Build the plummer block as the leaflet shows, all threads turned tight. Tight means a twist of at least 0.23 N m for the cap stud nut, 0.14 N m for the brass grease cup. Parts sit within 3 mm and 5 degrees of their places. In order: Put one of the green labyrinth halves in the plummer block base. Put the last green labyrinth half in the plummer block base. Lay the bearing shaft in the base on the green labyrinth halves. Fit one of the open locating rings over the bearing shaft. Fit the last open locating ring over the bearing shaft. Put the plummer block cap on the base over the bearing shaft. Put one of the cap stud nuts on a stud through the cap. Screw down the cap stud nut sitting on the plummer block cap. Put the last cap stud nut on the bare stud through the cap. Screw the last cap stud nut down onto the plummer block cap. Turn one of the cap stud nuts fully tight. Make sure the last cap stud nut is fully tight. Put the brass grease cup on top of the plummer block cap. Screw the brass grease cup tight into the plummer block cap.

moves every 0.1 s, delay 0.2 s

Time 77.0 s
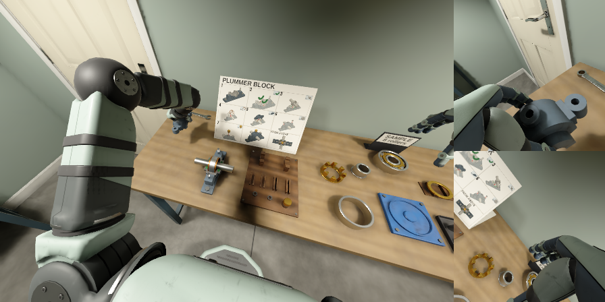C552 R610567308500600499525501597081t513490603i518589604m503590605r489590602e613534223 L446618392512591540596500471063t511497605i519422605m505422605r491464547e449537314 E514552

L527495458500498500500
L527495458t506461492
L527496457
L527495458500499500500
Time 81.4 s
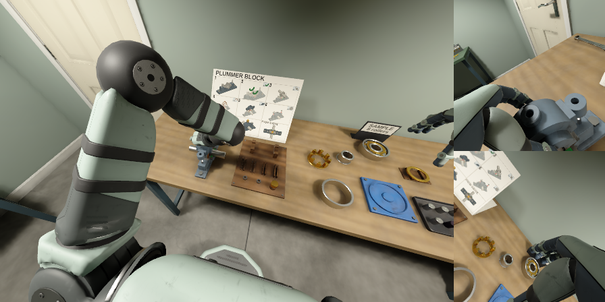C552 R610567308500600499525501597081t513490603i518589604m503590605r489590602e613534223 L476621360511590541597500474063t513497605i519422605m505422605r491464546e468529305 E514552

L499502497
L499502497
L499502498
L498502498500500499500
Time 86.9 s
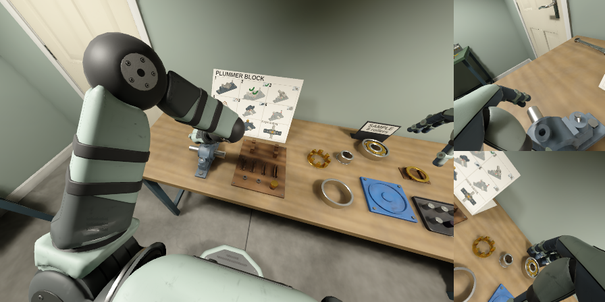C552 R610567309500600499525501597081t513490603i518589604m503590605r489590602e613534224 L476617360512590541597499474081t513510603i520412605m505410606r492466555e466526303 E514552

Li494499499m500544462
Lm500525466
Li498500500m501508479
L498499499m501502491
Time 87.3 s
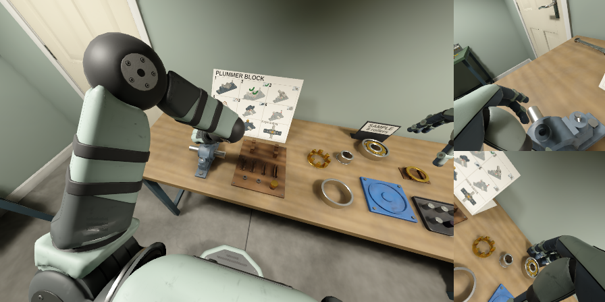C552 R610567309500600499525501597081t513490603i518589604m503590605r489590602e613534224 L476617360512590541597499474065t513511603i515411604m504456585r492466555e466527303 E514552

Lm501500495
L499499498500502501500t500498501i500507502
L503500496500507502500t500495502i500510502
L507500494501514503500t500491501i500511501
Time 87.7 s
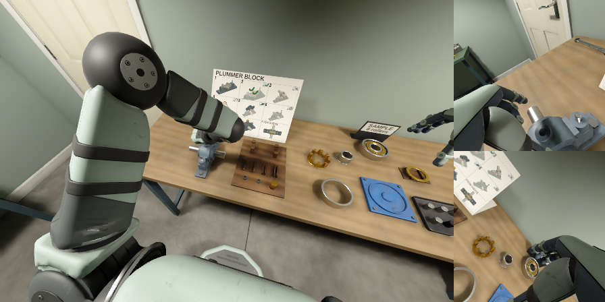C552 R610567309500600499525501597081t513490603i518589604m503590605r489590602e613534224 L476617360512590541597499474061t513511603i513411604m505464563r492466555e466526303 E514552

L511500492501523504500t500489501i500510500
L513500489501530506500t500489500i500510500
L514500488501532507500t500489500i500511500
L515500488501532507500t500489500i500511500
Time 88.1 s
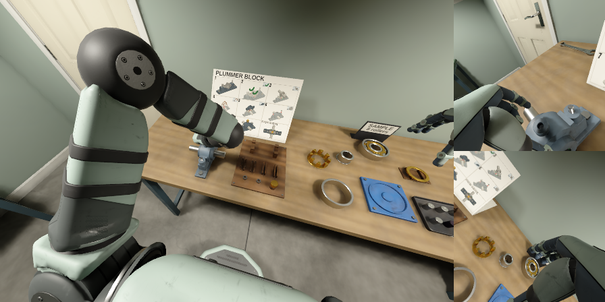C552 R610567308500600499525501597081t513490603i518589604m503590605r489590602e613534224 L479617358516591539590504456047t513502605i513423605m506463562r492466555e466525301 E514552

L516501489501532507500t500489500i500511500
L516501489501533507500t500491500i500505500
L515500489501533506500t500492500i500504500
L515500489501532506500t500498499i500506499
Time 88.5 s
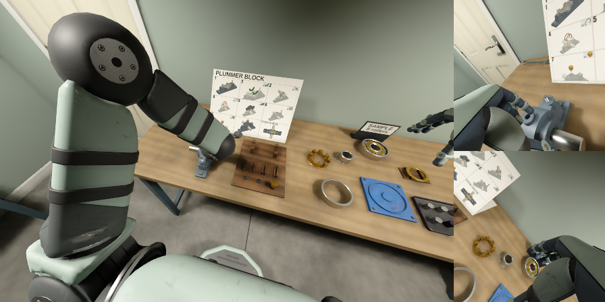C552 R610567309500600499524501597081t513490603i518589604m503590605r489590602e613534224 L487618353522593531559513420028t513490605i513436605m506463562r492466555e464521299 E514552

L516500489501532507500t501486497i502519495m500500498r500500498e467501507
L516500489501533507500t500499500i500501500m499500500r500501500
L516500488501533507500t500496500i500502500r500501500
L516500488501533507500t499504501i499490502r500500501
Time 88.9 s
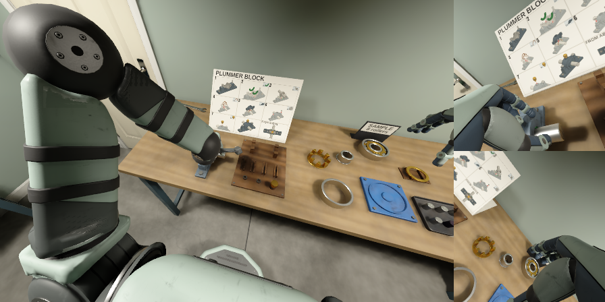C552 R610567309500600499524501597081t513490603i518589604m503590605r489590602e613534224 L494618349524595521515518403015t513482604i513445604m506463562r492466555e454520300 E514552

L517500489501533507500m500500501
L517499489501533507500
L517500489501533507500
L517500488501534507500
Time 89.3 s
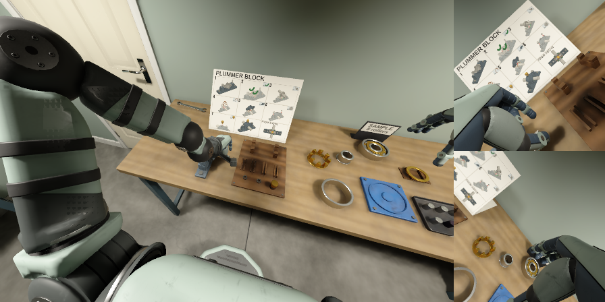C552 R610567309500600499524501597081t513490603i518589604m503590605r489590602e613534224 L501619344522597511467518407015t513480604i513443605m505463562r492467555e439523303 E514552

L516501489501534507500
L515501490501533507500
L513503490501533507500
L512503490501533507500
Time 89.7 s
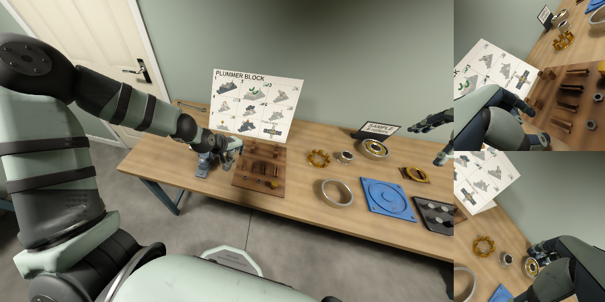C552 R610567309500600499525501597081t513490603i518589604m503590605r489590602e613534224 L509619339514599503426512434017t512481604i513441605m505463562r492466555e433527305 E514552

L511505491501533507500
L511509492501530506500
L512523491501518504500
L512536491
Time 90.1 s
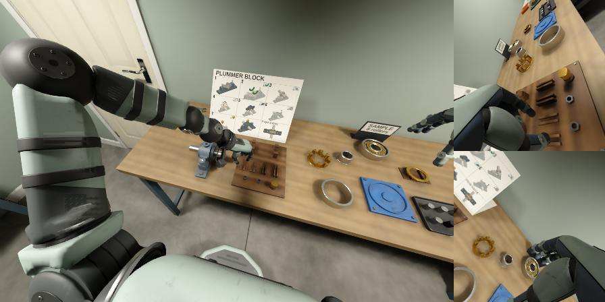C552 R610567309500600499525501597081t513490603i518589604m503590605r489590602e613534224 L514621335504600500403504475017t512481604i513441605m505463563r492466555e438529308 E514552

L507537494500501500500
L501527497
L498514499
L498504499
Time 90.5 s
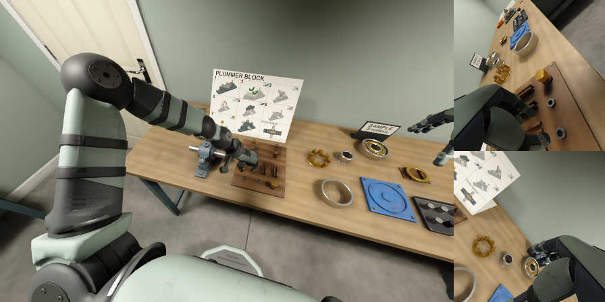C552 R610567308500600499525501597081t513490603i518589604m503590605r489590602e613534224 L519633332500600500400500491017t512481604i513441605m505463563r492466555e446536314 E514552

hold
hold
L499505499500503500500
L498511500500506500500
